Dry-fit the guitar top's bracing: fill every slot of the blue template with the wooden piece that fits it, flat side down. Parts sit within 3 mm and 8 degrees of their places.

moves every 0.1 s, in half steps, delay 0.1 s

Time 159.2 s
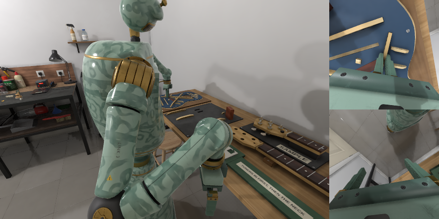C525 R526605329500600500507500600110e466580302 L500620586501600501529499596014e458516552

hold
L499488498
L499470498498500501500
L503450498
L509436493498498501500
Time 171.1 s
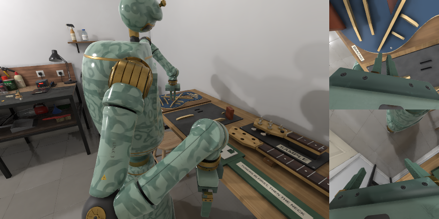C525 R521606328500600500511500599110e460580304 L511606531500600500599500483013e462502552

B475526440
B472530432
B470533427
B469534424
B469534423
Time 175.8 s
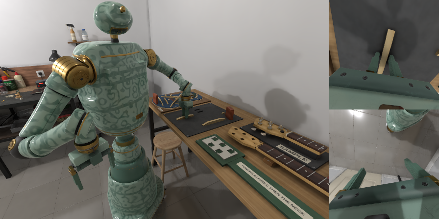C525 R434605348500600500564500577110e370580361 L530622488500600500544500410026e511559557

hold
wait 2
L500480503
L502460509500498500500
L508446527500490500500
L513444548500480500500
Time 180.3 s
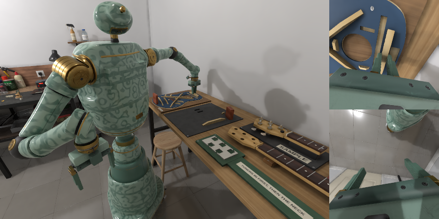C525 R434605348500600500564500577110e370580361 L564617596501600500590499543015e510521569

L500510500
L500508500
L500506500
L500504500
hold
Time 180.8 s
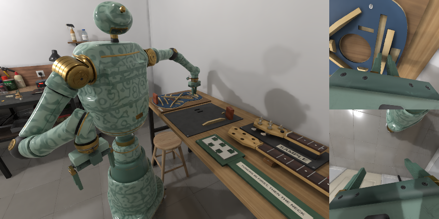C525 R434605348500600500564500577110e370580361 L564619596501600500590499543015e511523568

hold
L500502500500500500510
L500502500500500500506
L500500500
hold
L498486501
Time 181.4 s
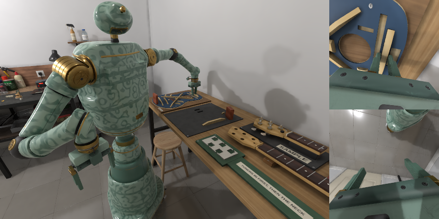C525 R434605348500600500564500577110e370580361 L564620596501600500590499543021e511524568

L500468500
L500456487498496501500
L503458462498488501500
L505468432501476502500
L508484407501468502500
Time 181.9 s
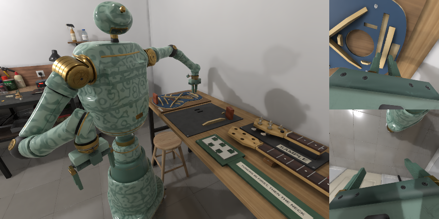C525 R434605348500600500564500577110e370580361 L565612593501600500589500547021e510516569

L509494393498462501503
L510498387497460500500
L510498387500460500500e516486488
L509498386500460500500e520496487
L509500386498460501500e515508490
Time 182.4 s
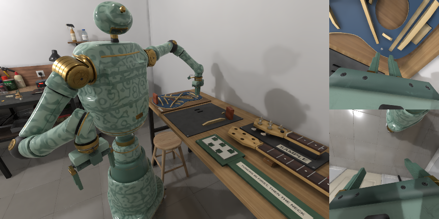C525 R434605348500600500564500577110e370580361 L567610566500600500569499572024e511509567

L510500384497460500500
L510500390498460501500
L509500396498464501500
L508500404500464500500
L511498402499462498500
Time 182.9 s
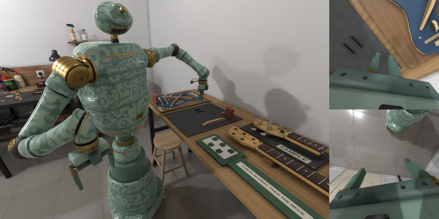C525 R434605348500600500564500577110e370580361 L569611536499600500541500591024e514519566

L516498392500460497500
L516498379500460497500
L512498380500460500500
L509498383500460500500
L510498384500460500500
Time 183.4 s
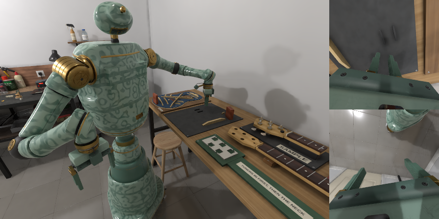C525 R434605347500600500564500577110e370580361 L572611508500600500506500600024e518551556

L510498387499460498500
L510500390499462498500
L507502400499466498500
L506506411498470501500
L505514432498476501500e514522438
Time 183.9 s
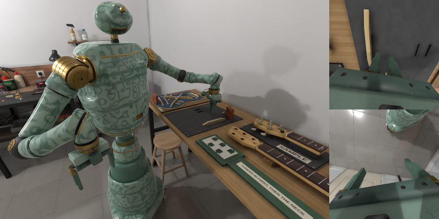C525 R434605348500600500564500577110e370580361 L574611479500600500473500596024e529561535

L505518452499482498500e504522453
L503520475499490498500
L500514490
L499508498
L500502500500500500500
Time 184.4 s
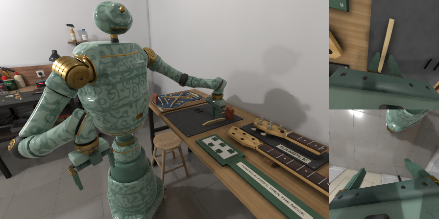C525 R434605348500600500564500577110e370580361 L575615468500600500459500591024e530565524

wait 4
L498500501
hold
hold
hold
L499506498
L497514500
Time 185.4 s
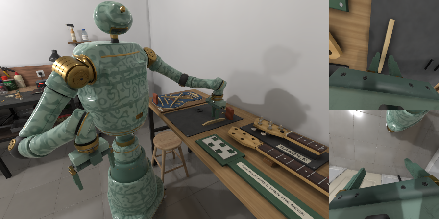C525 R434605348500600500564500577110e370580361 L575615468500600500459500591024e530565524

L497518500
L498518501
L500514500
L500508500
L500504500
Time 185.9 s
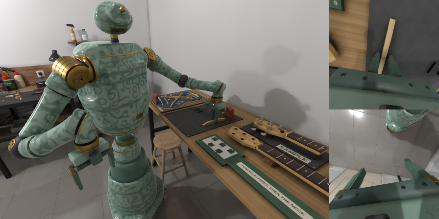C525 R434605348500600500564500577110e370580361 L575620468500600500460500591024e529567524

hold
hold
L500498500500498500476
hold
hold
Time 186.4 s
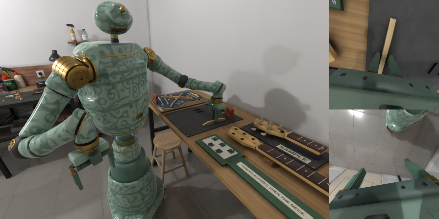C525 R434605348500600500564500577110e370580361 L575620468500600500459500591023e529567524

hold
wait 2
L498480501
L498460507500502500500
L497444528500510500500
L493442552500518500500
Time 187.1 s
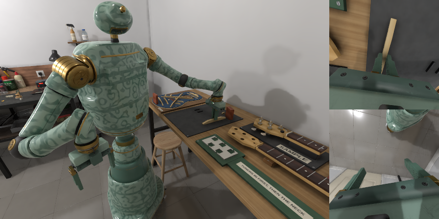C525 R434605348500600500564500577110e370580361 L575616469500600500459500591012e530566525

L490456580500528500500
L486474601501536502500
L485490612501538502500e460472588
L484496615501540502500
L484500615501540502500
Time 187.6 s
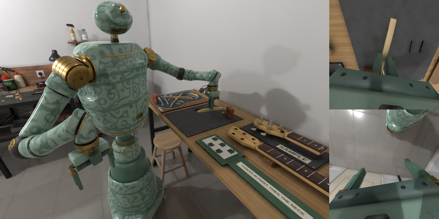C525 R434605348500600500564500577110e370580361 L572607489501600500484500599012e525557544

L484500615500540500500
L483502613500538500500
L483500613501538502500
L484500605500538503500
Re500500500 L486500595498536501500e507320509
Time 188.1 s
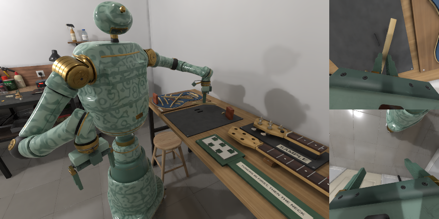C525 R434605348500600500564500577110e370580361 L568607519500600500519500598012e513539565

L488500597500536500500
L489496608502536499500
L486496614502540499500
L484498615500540500500
L485500612500540500500
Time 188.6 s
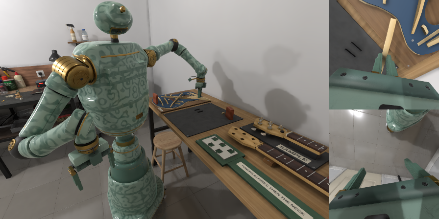C525 R434605347500600500564500577110e370580361 L565607546500600500551500586012e513506565

L485502612500542500500
L485500612500542500500
L484500615500542500500
L485504606502538499500
L487508592502534499500
